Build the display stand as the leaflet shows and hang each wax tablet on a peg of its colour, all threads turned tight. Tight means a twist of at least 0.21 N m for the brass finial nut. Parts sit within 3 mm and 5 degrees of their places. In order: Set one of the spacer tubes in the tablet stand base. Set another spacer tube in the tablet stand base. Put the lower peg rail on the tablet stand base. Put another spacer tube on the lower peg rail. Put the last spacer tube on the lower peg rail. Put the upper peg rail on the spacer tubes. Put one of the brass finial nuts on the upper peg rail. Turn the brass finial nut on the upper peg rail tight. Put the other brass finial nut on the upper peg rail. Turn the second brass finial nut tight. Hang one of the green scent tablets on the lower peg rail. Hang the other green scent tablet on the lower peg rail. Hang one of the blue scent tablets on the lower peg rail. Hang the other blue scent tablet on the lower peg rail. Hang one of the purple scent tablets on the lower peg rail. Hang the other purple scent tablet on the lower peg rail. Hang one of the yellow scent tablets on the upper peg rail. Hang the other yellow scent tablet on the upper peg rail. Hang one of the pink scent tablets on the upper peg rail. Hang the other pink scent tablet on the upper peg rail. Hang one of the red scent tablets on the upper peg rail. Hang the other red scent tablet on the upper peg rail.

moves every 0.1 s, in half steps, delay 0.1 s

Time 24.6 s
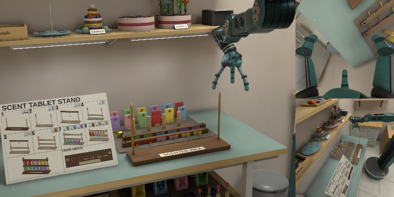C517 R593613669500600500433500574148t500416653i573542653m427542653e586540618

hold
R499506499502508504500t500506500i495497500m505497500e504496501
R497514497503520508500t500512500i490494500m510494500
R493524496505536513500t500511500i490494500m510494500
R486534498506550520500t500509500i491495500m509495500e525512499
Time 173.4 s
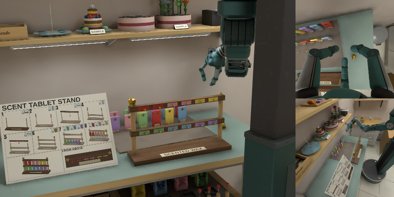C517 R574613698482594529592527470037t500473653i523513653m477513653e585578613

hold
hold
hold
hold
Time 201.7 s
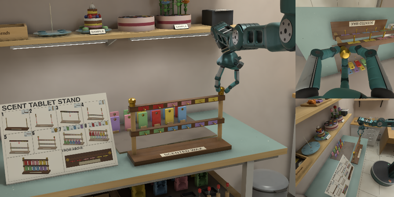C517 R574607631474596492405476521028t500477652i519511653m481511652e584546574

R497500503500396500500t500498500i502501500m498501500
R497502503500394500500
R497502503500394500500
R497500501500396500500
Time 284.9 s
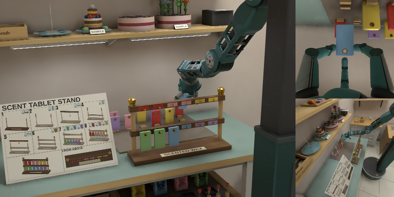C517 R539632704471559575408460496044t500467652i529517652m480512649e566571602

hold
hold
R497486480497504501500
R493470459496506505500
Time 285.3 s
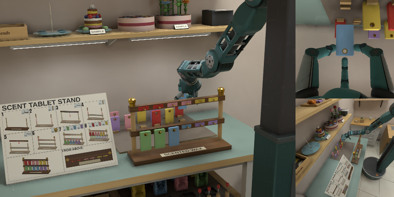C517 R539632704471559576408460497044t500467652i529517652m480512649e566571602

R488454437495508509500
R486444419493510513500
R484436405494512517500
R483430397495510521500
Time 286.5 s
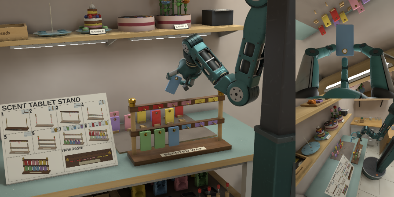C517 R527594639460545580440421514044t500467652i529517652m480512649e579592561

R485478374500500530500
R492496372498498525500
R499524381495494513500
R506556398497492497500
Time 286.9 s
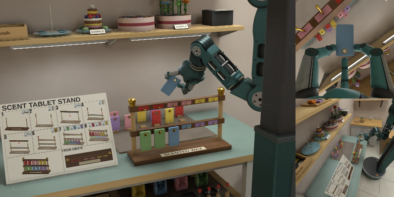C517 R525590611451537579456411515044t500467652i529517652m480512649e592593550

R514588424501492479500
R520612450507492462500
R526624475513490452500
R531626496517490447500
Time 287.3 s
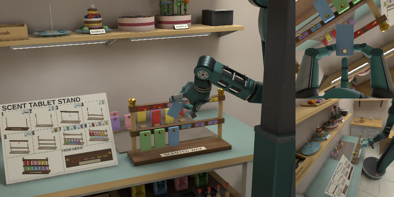C517 R529611596455544577438422509044t500467652i529517652m480512649e606591549

R536618519519492447500
R535606538517494451500
R527580543511498462500
R518548540506502477500
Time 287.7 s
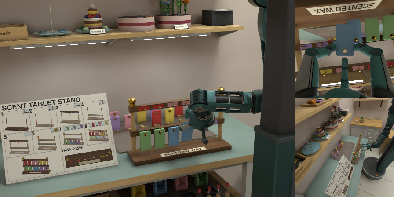C517 R536636602468548582414450496044t500467652i529517652m480512649e606591550

R507524528501502490500
R502508511
R502500501
R501498498500500500500
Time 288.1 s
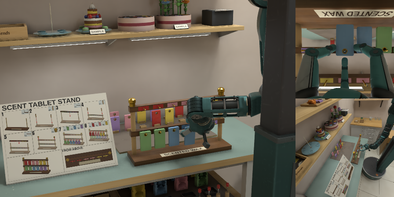C517 R538640607473549583410456496044t500467652i529517652m480512649e602592549

hold
R498500506
R496502511
R493502519
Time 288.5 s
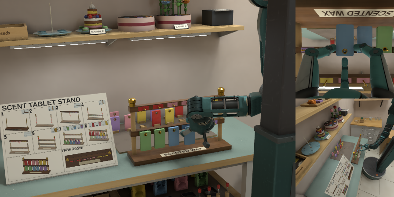C517 R538640607473549583410456496044t500467652i529517652m480512649e602592549

R491500525
R494502523
R496502518
R498502512503500499500
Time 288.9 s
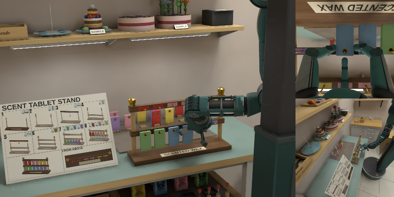C517 R537641612473549583410456496044t500467652i529517652m480512649e600592548

hold
R500500500500500500500
hold
hold
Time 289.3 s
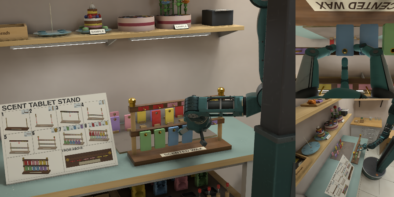C517 R536641613473548583410456496044t500467652i529517652m480512649e599592548

Rt500505499i495497499
Rt500501500i499499500
Rt500499500i501500500m499500500
Rt500499500i501501500m498501500
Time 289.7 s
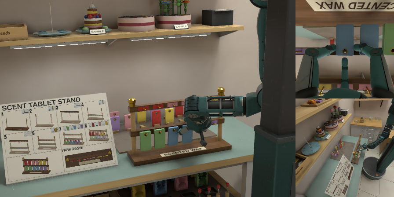C517 R536641613473548583410456496045t500466653i530517652m480512649e599592548

Rt500498499i501501499m497501500
Rt500498499i502501499m497502500
Rt500498500i502501500
Rt500499500
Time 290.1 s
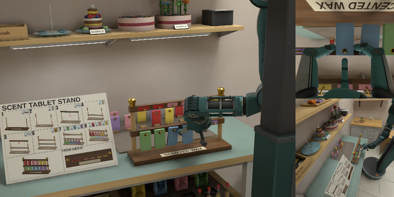C517 R536641613473548583410456496050t500464652i532518652m477513649e599592548

R501496496
R507488481t500501500
R513478464t500497500i503502500m494503501
R515468450m492505502
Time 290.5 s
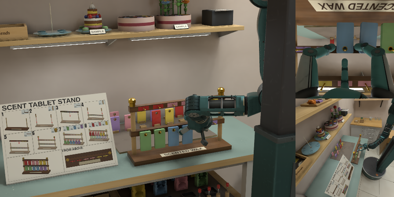C517 R537639610473548583410456496052t500463652i533519652m476514650e600592548

R512464441498498506500i502501500m491505502
R502468441495496515500m494504502
R483466445489494526500m496502501
R456452451482494540500
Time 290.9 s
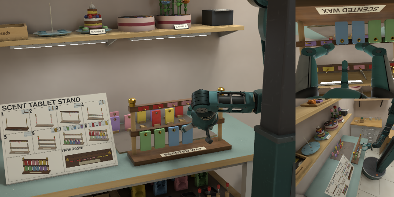C517 R538632598467548581414449495063t500460652i535520652m467519652e607591550

R437436457478494552500
R425426459473494558500
R423422460471492560500
R429424462471490558500
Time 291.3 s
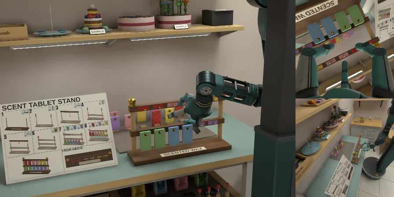C517 R524618588445545571440420504064t500460652i535520652m466520652e609591552

R437432467473492552500
R455450478480494540500
R471470486487494525500
R487488493493496513500
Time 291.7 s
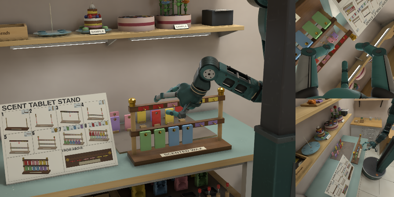C517 R511604581428535560469407518064t500460652i535520652m466520652e609591551

hold
hold
R500500500
hold
R500504500
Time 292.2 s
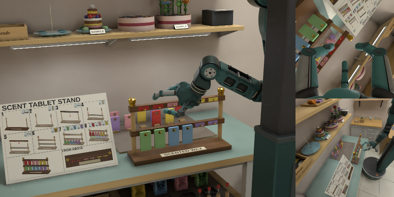C517 R510603581426534559472406519064t500460652i535520652m466520652e610591551

R500514500e500512500
R500524500e499528502
R500534500e499538502
R500544500e502540501
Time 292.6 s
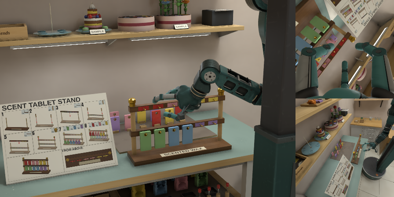C517 R510607581426534559472406519064t500460652i535520652m466520652e610593551

R500554500e506540502
R500548500e504540501
R500542500e500540500
R500540500e500540500
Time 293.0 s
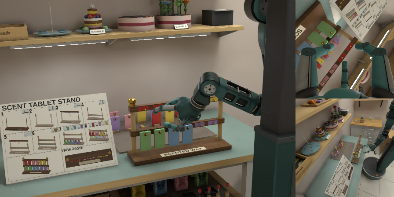C517 R510618581426534559472406519064t500460652i535520652m466520652e610602551

R500538500e500540500
R502538501e500540500
R500540500e500540500
R500538500e499540502
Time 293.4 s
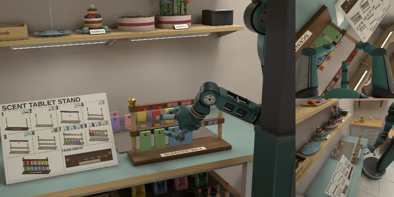C517 R510627581426534559472406519064t500460652i535520652m466520652e610611551

R500538500e499540502
R500540500e500540500
R500540500e500540500
R500538500e500540500
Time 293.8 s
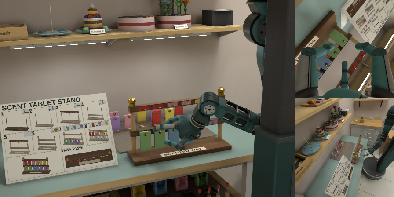C517 R510636581426534559472406519064t500460652i535520652m466520652e610620551

R500538500e499540502
R500540500e500540500
R500538500e500540500
R500534500e497540501
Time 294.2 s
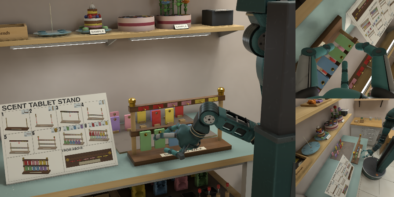C517 R510644581426534559472406519064t500460652i535520652m466520652e610628551

R500522500e496536501
R500510500e496520501
hold
hold
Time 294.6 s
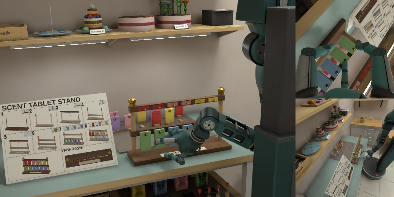C517 R510648581426534559472406519064t500460652i535520652m466520652e610636551

hold
hold
R491480501496508505500
R480456502492516512500
R465428504484526522500
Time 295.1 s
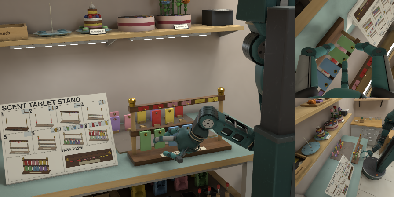C517 R509645581428533561476406522064t500460652i535520652m466520652e608636551

R453404507476532532500
R446392509472536537500
R441388511469538540500
R436388518466536543500
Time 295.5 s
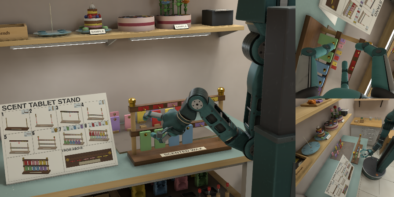C517 R499624583437529572506409542064t500460652i535520652m466520652e587638551

R436394531465536545500
R433404551462538542500
R431418569459538539500
R435440589457536532500
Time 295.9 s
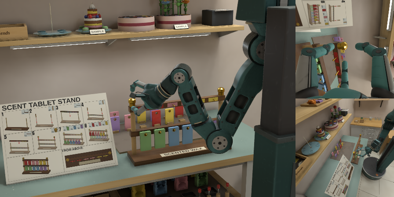C517 R485602591450533580547432557064t500460652i535520652m466520652e556631552

R442462605458534523500
R453484617459532515500
R459500623463528510500
R465516623466522505500
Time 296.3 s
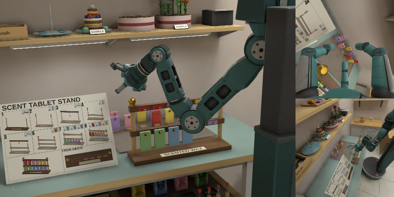C517 R473595615464551578571460558064t500460652i535520652m466520652e537618567

R470532621470518502500
R473546618473514499500
R472558615478510496500
R469570606485506495500
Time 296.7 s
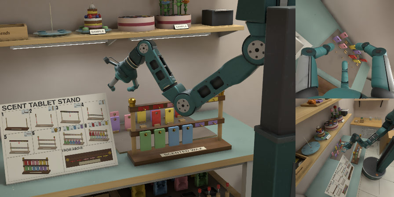C517 R467603641475568569579473555064t500460652i535520652m466520652e534607585

R468582597492500493500
R468592586496494492500
R469598576501490492500
R472598560507486492500
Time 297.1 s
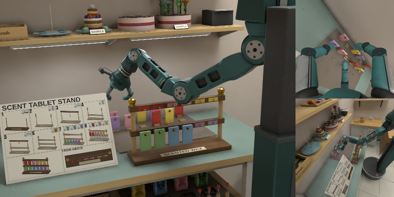C517 R460620661479574564577472557064t500460652i535520652m466520652e533599595

R477596547509484493500
R484582535508486494500
R490564522510488497500
R494542511507492498500
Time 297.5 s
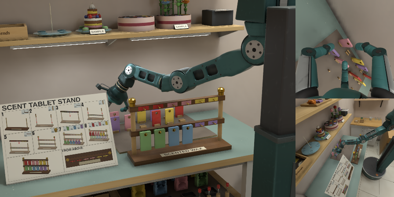C517 R455638672477571566571466562064t500460652i535520652m466520652e531590601

hold
R500504500
R501502498500498500500
hold
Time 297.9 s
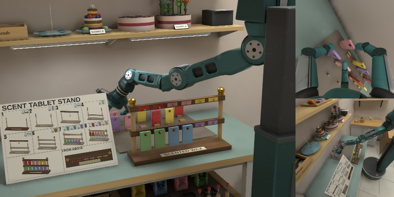C517 R455641673476570567569464563064t500460652i535520652m466520652e530587602

hold
R501512498504500501500
R501530498508498503500
R501540498509498503500
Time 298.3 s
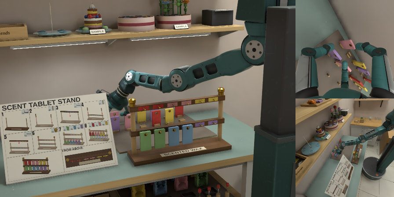C517 R455643672475569568569463562064t500460652i535520652m466520652e531588602

R501538498509500503500
R501526498506500502500t500504500i496498500m504498500
R502510501
Rt500504500i496498500
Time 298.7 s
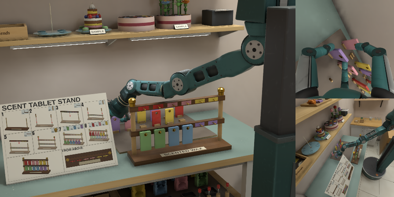C517 R455650672473564572569461561060t500462652i534519652m467519652e532591600

R500500500t500504500i496498500m504498500
Rt500504500i496498500m504498500
Rt500500501i499500500m500500501
Rt500503499i496498499m504498499
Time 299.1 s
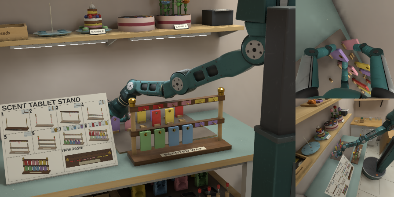C517 R455650672473564572569461561052t500465652i529517652m470517652e532591600

Rt500506498i493496497m508495497
R502490501498500499500i493496498
R500474500494500498500t500507498i494496498m509495497
R499452496495502496500
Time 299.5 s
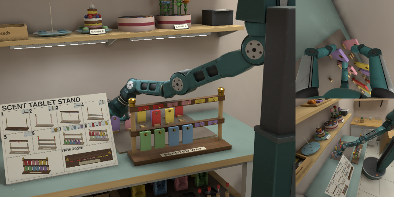C517 R455649672473565571569461561047t500466652i524514650m471517652e532591600

R501428490498506495500i498499500
R511418476503512491500
R521410465514514486500
R529406455522514485500
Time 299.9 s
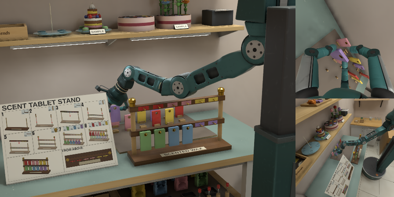C517 R456633669481566573570457557044t500466652i521512650m471517652e532594598

R541402451530512487500
R552406448534508495500
R563414452533502508500
R570422459535494516500
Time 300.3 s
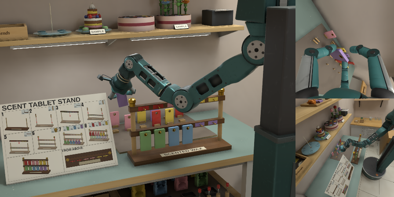C517 R466612658489549586571443542044t500466652i521512650m471517652e533604587

R580428465534484525500
R589430470532474530500
R592430473531468532500
R590432474529464531500
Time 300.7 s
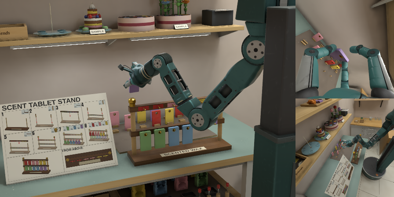C517 R481597652472528592576448539044t500466652i521512650m471517652e548621580

R571448480524470523500
R547464487518480515500
R521482495510490508500
R505494498
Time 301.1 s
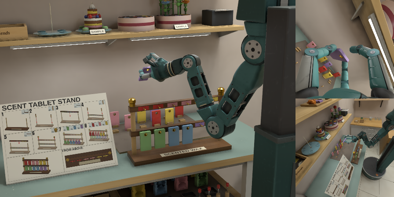C517 R497584647449504586575454547044t500466652i521512650m471517652e564629579

R500500500
hold
hold
hold
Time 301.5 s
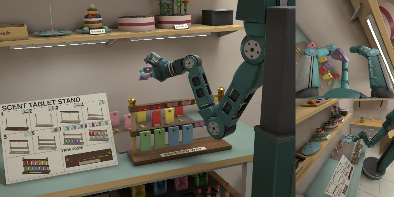C517 R497584647448503586575454547044t500466652i521512650m471517652e565629579

hold
hold
R502500501
hold
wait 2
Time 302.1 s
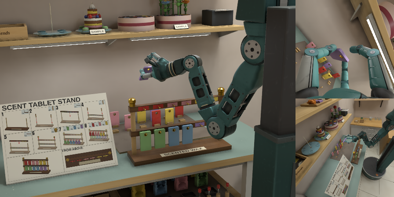C517 R497584647448503586575454547044t500466652i521512650m471517652e565629579

B497500498
B488500491
R501498498 B474500480
B460501469
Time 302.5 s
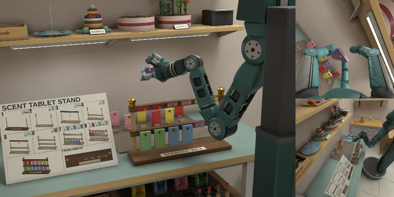C517 R500585646450504586576454546044t500466652i521512650m471517652e566629577

R506492489 B449502461
B443502458
R500498498 B440502457
B443502458
